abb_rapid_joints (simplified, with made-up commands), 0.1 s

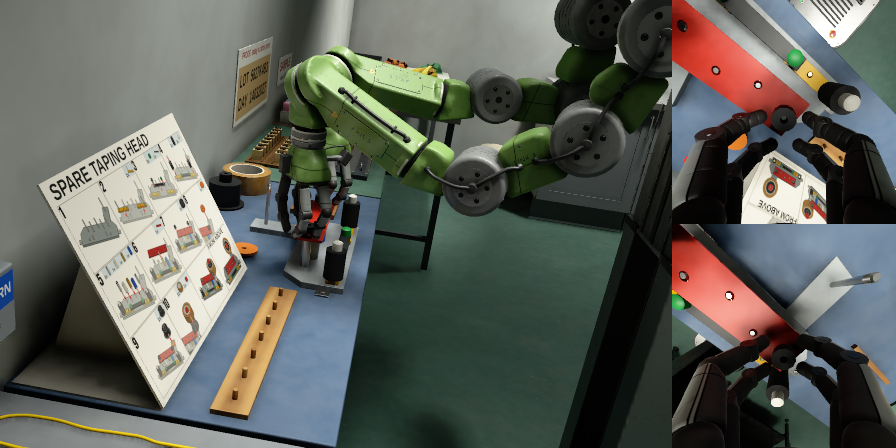R joints -11 -4 81 21 138 123 -167, 542 -110 91, 0 0 -100, 71 -71 0, 29, tips 18 -23 147, 18 22 146, -18 22 147, -18 -22 146. L joints -14 20 23 72 113 157 74, 555 77 92, -2 -1 -100, -62 79 0, 38, tips 18 27 147, 18 -27 147, -18 -15 147, -18 18 146. Torso joints 774. Base. Camera 415 1180 525, 7 -93 -35, -98 -12 13
T_ROB_R: MoveAbsJ [-10.7,-3.6,81.5,20.9,137.7,122.6,-166.9], v10, fine, tool0;
T_ROB_R: g_MoveTo 28.9;
T_ROB_R: Set_thumb [18.4,-22.7,146.5];
T_ROB_R: Set_index [18.4,22.2,146.4];
T_ROB_R: Set_middle [-18.4,22.4,146.8];
T_ROB_R: Set_ring [-18.4,-22.3,146.4];
T_ROB_L: MoveAbsJ [-13.8,20.5,22.8,72.3,112.8,157.4,74.0], v10, fine, tool0;
T_ROB_L: g_MoveTo 38.3;
T_ROB_L: Set_thumb [17.9,27.3,146.7];
T_ROB_L: Set_index [18.4,-26.9,146.7];
T_ROB_L: Set_middle [-18.4,-14.9,146.6];
T_ROB_L: Set_ring [-18.4,18.4,146.3];
Set_torso [774.4];
Set_base [0.0,0.0,0.0];

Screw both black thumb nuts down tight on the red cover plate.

T_ROB_R: Set_thumb [18.4,-22.9,146.6];
T_ROB_R: Set_index [18.4,22.5,146.4];
T_ROB_R: Set_middle [-18.4,23.0,146.5];
T_ROB_R: Set_ring [-18.4,-22.6,146.4];
T_ROB_L: MoveAbsJ [-14.9,19.4,22.6,74.1,111.6,158.1,77.8], v80, fine, tool0;
T_ROB_L: g_MoveTo 36.8;
T_ROB_L: Set_thumb [17.9,25.3,146.7];
T_ROB_L: Set_index [18.4,-25.9,146.7];
T_ROB_L: Set_middle [-18.4,-25.3,147.1];
T_ROB_L: Set_ring [-18.4,25.2,146.9];
Set_base [-0.1,-0.1,0.0];
